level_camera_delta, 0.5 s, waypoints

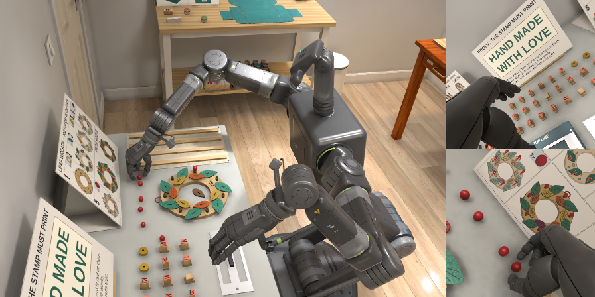R -265 1061 1174, -2 100 -1, -84 -3 -55, 15, tips 15 26 124, 15 68 125, 6 43 74, -9 40 66, -21 39 60. L 63 790 638, -2 100 0, 98 2 17, 96, tips 15 12 123, 21 -106 124, 4 -106 125, -13 -107 122, -28 -104 102. Base. Camera 1898, 2 62 78, 100 -3 0

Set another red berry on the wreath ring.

R500501500500500500494t500504500i500495500m500500500r500500500l500500500 L500500500500500500500 B500500500
